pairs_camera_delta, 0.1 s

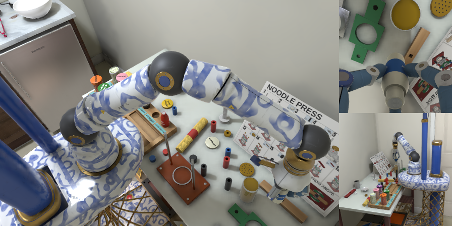R 323 223 691, 12 64 76, 82 -49 29, 29, tips 0 -23 146, 20 11 146, -19 11 145. Base. Camera 878, -10 -63 -77

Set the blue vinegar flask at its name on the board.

position x=-35 y=-40 z=+3 rotation rx=+0.0 ry=-0.4 rz=+0.3 grip=-15 thumb thumb_x=+0 thumb_y=+12 thumb_z=-5 index index_x=-15 index_y=-10 index_z=-8 middle middle_x=+15 middle_y=-8 middle_z=-7 | base forward=+0 left=+0 turn_left=+0.0
